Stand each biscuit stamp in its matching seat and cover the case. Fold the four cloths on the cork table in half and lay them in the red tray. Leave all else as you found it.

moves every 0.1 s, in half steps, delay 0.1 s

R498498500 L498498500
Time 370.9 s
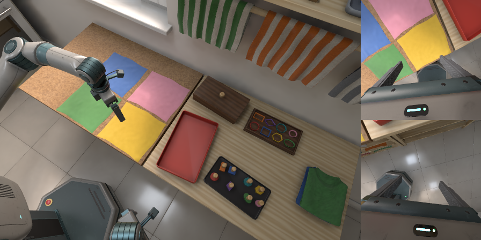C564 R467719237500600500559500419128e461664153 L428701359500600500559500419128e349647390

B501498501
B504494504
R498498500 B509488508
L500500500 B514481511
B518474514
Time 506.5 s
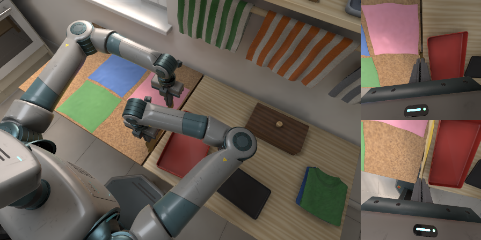C564 R468710326500600501591500459002e547651297 L490710370500600499591500459002e411639401

R558504472 L552504476e554500476
R556508472498500500500 L550508475
R554514474 L548516477
R544528479 L535530482
R529542484 L523540488
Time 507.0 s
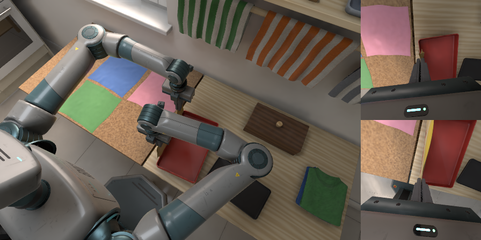C564 R481711320500600500591500459002e556652285 L501711365500600500592500460002e422639396

R515542491 L511538493
R504532496 L504528496
R500516498 L500516498500500500500
R498508498 L498506500
hold
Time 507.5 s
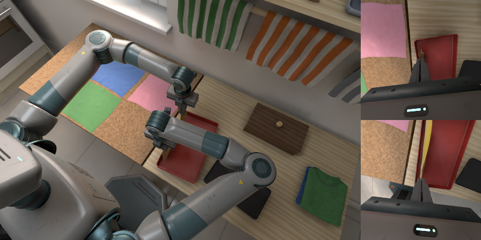C564 R485719318500600500591500459002e559658280 L505718364500600500592500460002e425644395

hold
R498498500
hold
hold
hold
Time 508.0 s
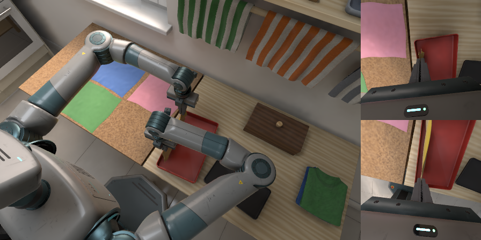C564 R485719318500600500591500459002e559658280 L505719364500600500592500460002e426644395

R496498500 L496498500
hold
R496498500
L496498500
hold
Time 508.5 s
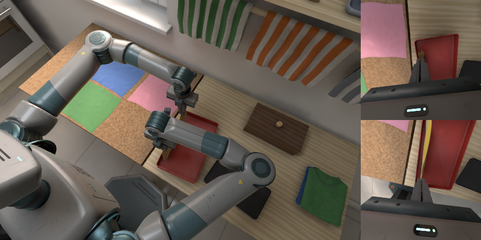C564 R484719319501600500591500459002e559658280 L504719364500600500592500460002e425644395

hold
hold
hold
R498504498 L500504498
R500510498 L502510498
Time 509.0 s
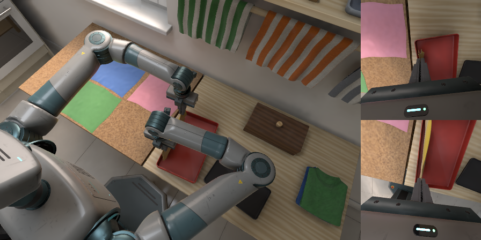C564 R484719319501600500591500459002e559658280 L504719364500600500592500460002e425644395

R506520496500498500500 L506520494
R512526495 L511526493
R519526489 L519526489
R523522488 L525522488500500500500
R527518484 L529518484
